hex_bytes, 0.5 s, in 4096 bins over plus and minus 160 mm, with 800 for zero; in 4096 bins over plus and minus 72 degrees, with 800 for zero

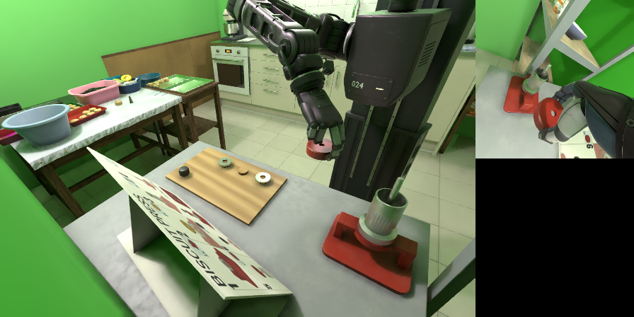R 158 259 389, 0 100 1, 36 1 -93, 54, tips 12 7 105, 20 74 106, 5 73 105, -9 36 47, -18 35 42. Base. Camera 1327, -4 58 81, 100 7 0

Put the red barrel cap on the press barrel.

A53CFC6508027FD7A083F800800800800800800800800800800800800800800800800800800
